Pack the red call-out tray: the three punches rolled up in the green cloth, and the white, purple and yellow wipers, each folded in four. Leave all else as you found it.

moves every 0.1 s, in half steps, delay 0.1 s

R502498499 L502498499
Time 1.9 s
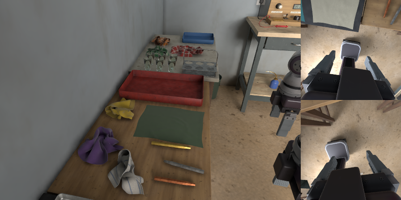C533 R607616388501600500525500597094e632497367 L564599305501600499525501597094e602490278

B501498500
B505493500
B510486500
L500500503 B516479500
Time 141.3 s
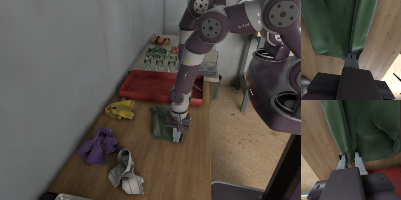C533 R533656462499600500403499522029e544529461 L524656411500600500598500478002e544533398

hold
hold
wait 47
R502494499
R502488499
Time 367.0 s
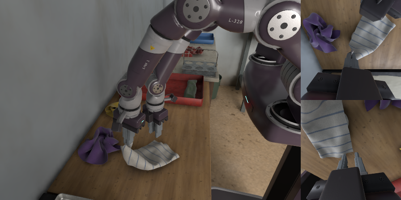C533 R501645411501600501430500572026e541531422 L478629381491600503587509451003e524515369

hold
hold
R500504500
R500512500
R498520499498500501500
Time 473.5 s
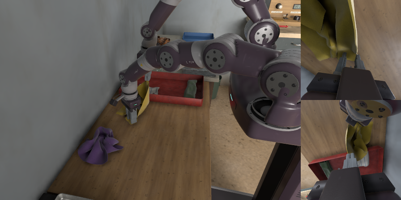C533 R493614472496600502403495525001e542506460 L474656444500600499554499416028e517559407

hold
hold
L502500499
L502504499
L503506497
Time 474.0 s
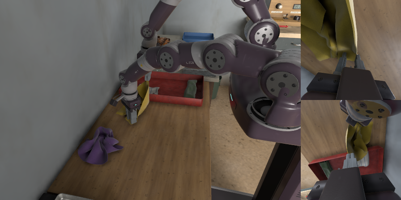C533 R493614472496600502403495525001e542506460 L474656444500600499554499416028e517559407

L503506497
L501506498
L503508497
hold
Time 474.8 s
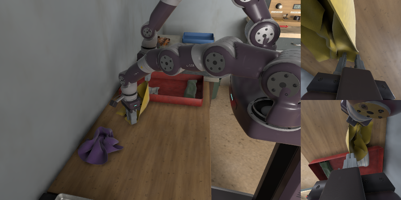C533 R494614472496600502403495525001e542506460 L474657444501600499554499416028e517562407

L503508497500500500495
L503506497
hold
hold
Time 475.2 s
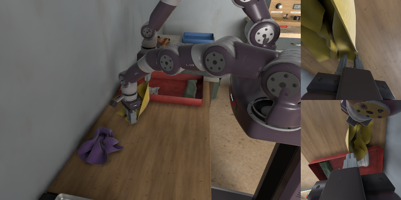C533 R493614472496600502403495525001e542506460 L474657444501600500554499416024e517561407

L505506495500500500494
L503504495
hold
L503506497
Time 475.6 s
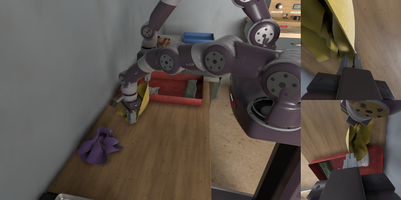C533 R493614472496600502403495525001e542506460 L474657444500600500554500416018e517561407

L503506497498500501495
hold
L505504495
L505506495
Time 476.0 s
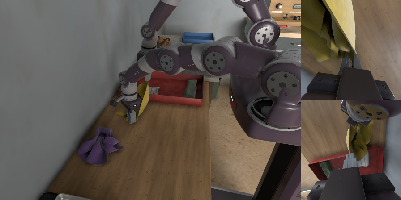C533 R494614472496600502403495525001e542506460 L473657444500600499554499416013e517561407

L503506495499500498493
L505506495499500498493
L505506495500500500495
hold
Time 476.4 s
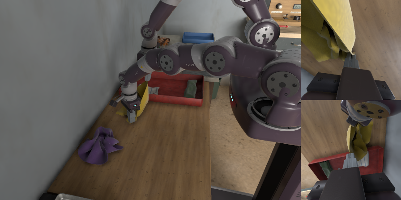C533 R494614472496600502403495525001e542506460 L474657444500600499554499416000e517561407

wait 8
L503498497
L505496497
L505490497
L508482498
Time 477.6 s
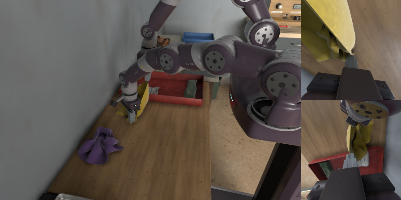C533 R493614472496600502403495525001e542506460 L474657444500600499554499416000e517560407

L508478498
L506478498
L506480498
L506480498
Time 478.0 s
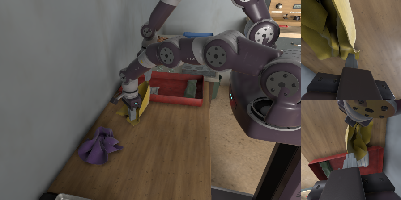C533 R494614472496600502403495525001e542506460 L475653444500600499554499416000e518555407

L506480498
L506480498
L505484497
L504486499
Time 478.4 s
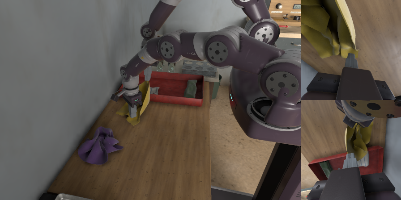C533 R493614472496600502403495525001e542506460 L476649444500600499554499416000e518550407

hold
L501496498
hold
hold
L502498499500504500514
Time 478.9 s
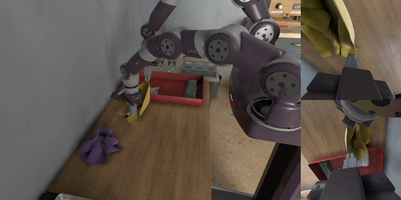C533 R493614472496600502403495525001e542506460 L476648444500600499554499416000e518549407

L502500499500510500513
L502500499500516500500
L501500498500522500512
L500502500500528500500
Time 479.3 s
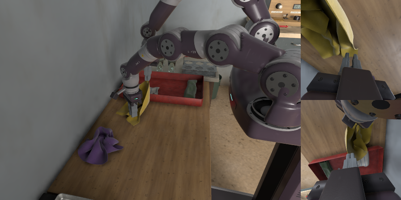C533 R493614472496600502403495525001e542506460 L476648444501600499548499412013e518549407

L500502500501530502524
L500502500502532501500
L500502500502534499508
L502508499500534500500
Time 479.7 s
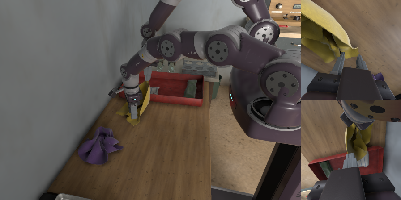C533 R493614472496600502403495525001e542506460 L476649445500600500527500404038e518550407

L502512499501532502500
L502514499501528502500
L501516498500524500500
L499512498500518500500
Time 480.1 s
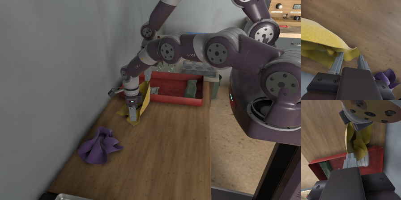C533 R493614472496600502403495525001e542506460 L476651445500600499504499400046e518553408

L501508498500512500503
L502504499
hold
L501498498
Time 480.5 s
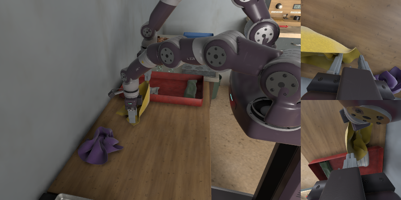C533 R493614472496600502403495525001e542506460 L475654445500600499494499400049e518556408

hold
hold
hold
L502500499
L502502499502500501500
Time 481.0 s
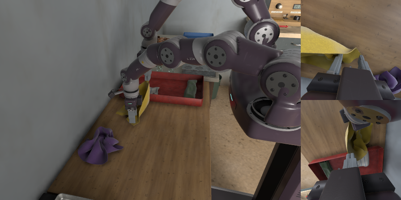C533 R493614472496600502403495525001e542506460 L475654445500600499494499400049e518556408

L502506499
L502506499
L502506499
L502504499
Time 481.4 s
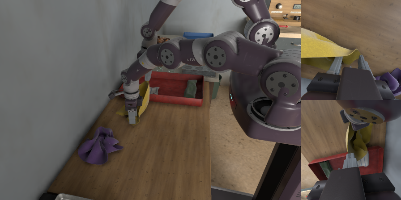C533 R493614472496600502403495525001e542506460 L475655445500600500494500400049e518557408

hold
hold
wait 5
L503500497
L503502497
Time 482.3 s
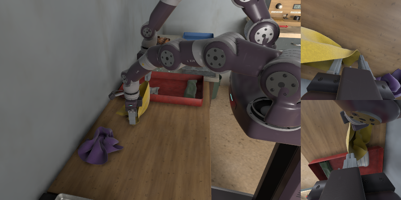C533 R493614472496600502403495525001e542506460 L475656445500600500494500400049e518558408

L501504498
L501506498
L501506498500502500497
L501506498500500500496
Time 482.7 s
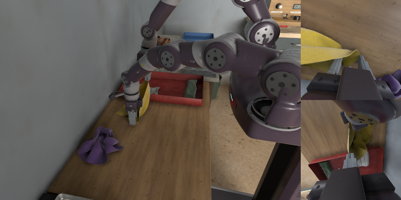C533 R494614472496600502403495525001e542506460 L476657445500600501494501400049e518559408

hold
hold
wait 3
L503506497500500500503
hold
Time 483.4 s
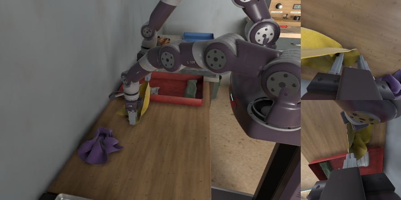C533 R494614472496600502403495525001e542506460 L475657446500600501494501400046e518559407

hold
hold
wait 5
L503506495500500500496
hold
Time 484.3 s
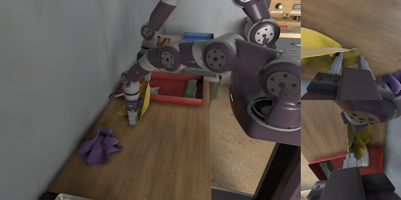C533 R494614472496600502403495525001e542506460 L475657446500600501494501400048e518559407

L503504497
hold
L501504498498500501495
hold
L503504495500500500496
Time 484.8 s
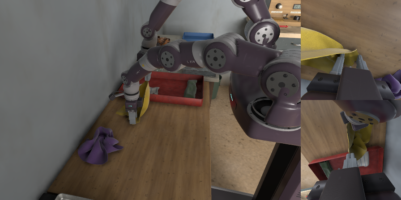C533 R493614472496600502403495525001e542506460 L475657446500600501494501400040e518559408

hold
L503504495500500500496
hold
L503506495498500499496
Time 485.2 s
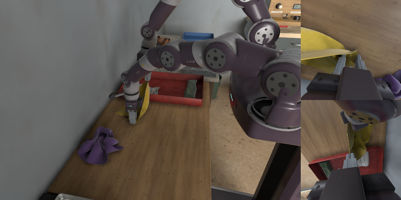C533 R493614472496600502403495525001e542506460 L475657446499600501494501400033e518559407

hold
L503504495498500501497
hold
L503506495500500500497
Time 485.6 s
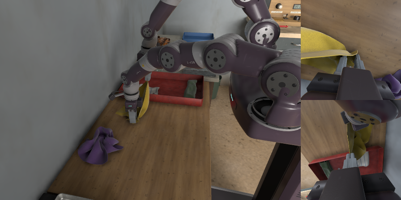C533 R494614472496600502403495525001e542506460 L475657446500600501494501400026e518559407

hold
L503504495498500501496
hold
L503504495498500499496
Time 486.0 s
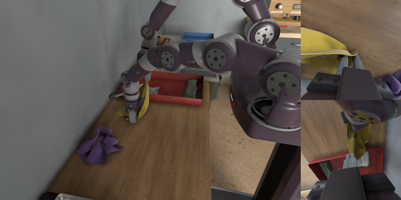C533 R494614472496600502403495525001e542506460 L475657446500600501494501400020e518559407

hold
L505504495500500500495
hold
L503506495498500501497
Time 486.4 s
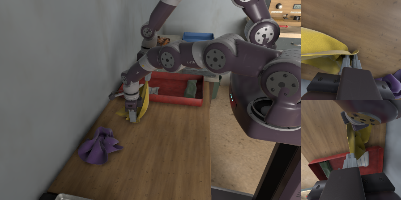C533 R493614472496600502403495525001e542506460 L475657446500600501493501400012e518559407

L503504495
L503504495499500498497
hold
L503506495500500500504
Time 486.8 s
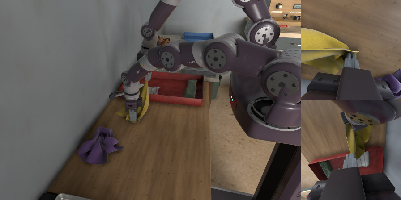C533 R494614472496600502403495525001e542506460 L475657446500600501493501400004e518559407

hold
L503504495
L503504497498500501497
hold
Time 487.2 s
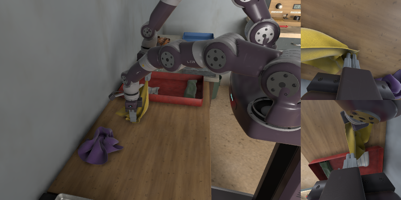C533 R494614472496600502403495525001e542506460 L475657446500600501493501400005e518559407

L503504495500500500505
hold
hold
L503504497498500499497
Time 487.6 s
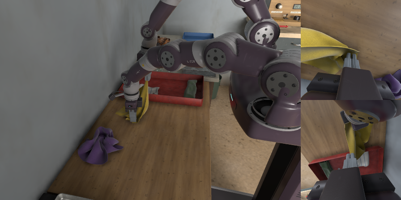C533 R493614472496600502403495525001e542506460 L475657445499600501493501400005e518559407

hold
L503504497500500500505
hold
hold
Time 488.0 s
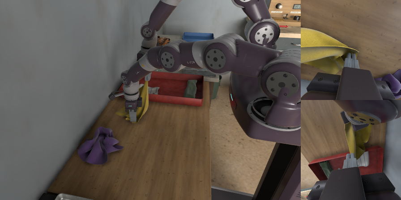C533 R493614472496600502403495525001e542506460 L475657446500600501493501400003e518559407

L503504497500500500497
hold
L503504497498500501505
hold
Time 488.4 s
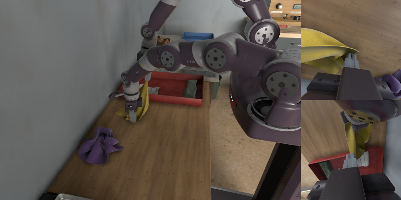C533 R493614472496600502403495525001e542506460 L475657446499600501493501400003e518559407

hold
L503504497499500498495
hold
hold
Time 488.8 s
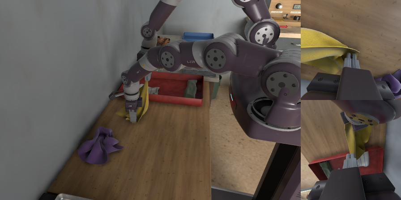C533 R493614472496600502403495525001e542506460 L475657446499600501493500400005e518559408

hold
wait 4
R501496498 L505498495500498500500
R501492498 L504490493500494500500
R502488499 L504478493501490502500
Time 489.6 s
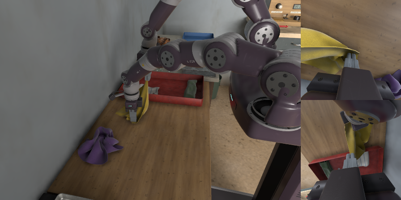C533 R493614472496600502403495525001e542506460 L476656445500600501495501400003e518558407

R502486499 L504464491501486502500
R501482498 L505454488501484502500
R501480498 L507450486502482499500
R499478498 L507448486502478499500
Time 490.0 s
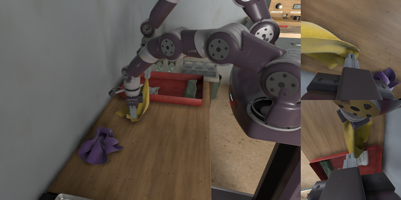C533 R493611472495600502403495525001e543504460 L476649443498600502505502400002e518549407

R500478500 L507446486500476500500
R500476500501500502500 L504444484502474501500
R501474498 L506444482502472501500
R501472498 L505442480502470501500
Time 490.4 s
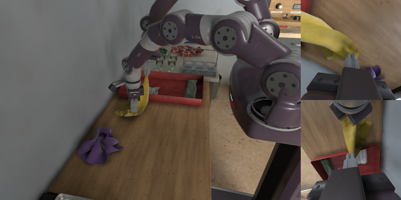C533 R493606473495600502403494525001e545502460 L477638441497600503523504403002e519536405

R499472498501500502500 L505442478504468499500
R498470499 L503440479504466499500
R499470498 L504440476504464501500
R499470498 L504440476502466501500
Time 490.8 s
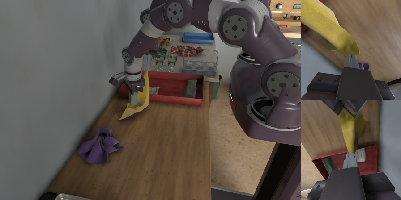C533 R493601473494600502403493525001e548498459 L478627437495600505543507410002e521524401

R499468498501500502500 L505440478504466499500
R498468499 L505440478504464499500
R499470498501500502500 L505442478504464501500
R499470498 L503442479502466501500
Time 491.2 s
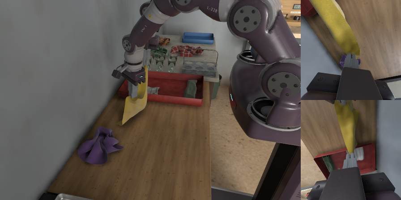C533 R492594473493600502403492525001e550495458 L478613432492599507568510427002e525512396

R499470498501500502500 L503438479504466501500
R499474498 L504438482506466500500
R499474498501500502500 L504438484506466500500
R499474498501500504500 L505436486506466500500
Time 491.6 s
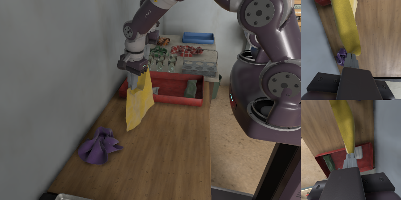C533 R492588473491600502404491525001e553493458 L479600428489599509584514447002e530502390

R499476498 L505434486506466500500
R501480496501500502500 L505442488506470500500
R501482496501500502500 L502452493507476502500
R499488498501500502500 L503464495504482501500
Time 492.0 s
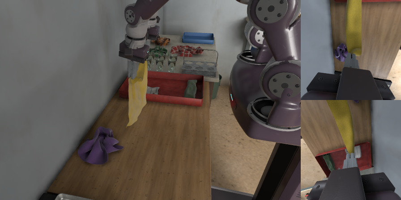C533 R491584472489599503404489525001e555491457 L479587426486598511593517469002e535494385

R500492500501500502500 L501476496502488499500
L501488498
hold
hold
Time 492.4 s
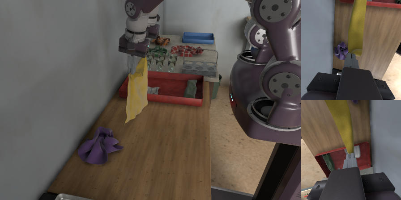C533 R491582472488599503404488525001e556490457 L479583425485598511595517476002e537492384

hold
hold
hold
hold
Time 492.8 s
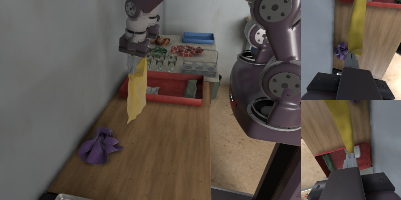C533 R491583472488599503404488525001e556490457 L479583425485598511595517476002e537492384

hold
hold
hold
hold
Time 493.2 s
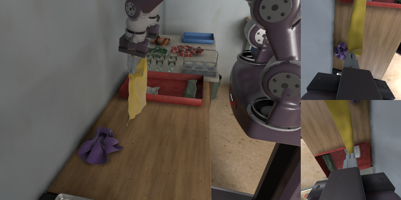C533 R491583472488599503404488525001e556490457 L479583425485598511595517476002e537492384

L501498498501498502500
hold
L502498499500500500500
hold
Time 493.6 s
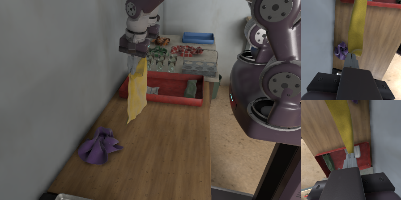C533 R491583472488599503404488525001e556490457 L479583425484598511596518476002e538492383

hold
hold
hold
hold
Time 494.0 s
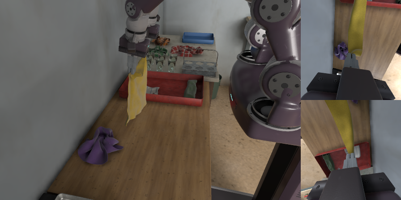C533 R491583472488599503404488525001e556490457 L479583425485598511595518476002e537492384

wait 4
R509500496 L510502497
R521502494499500498500 L519506495499500498500
R537506492499500496500 L535512493497500497500
R549510489498500494500 L549518491497500495500
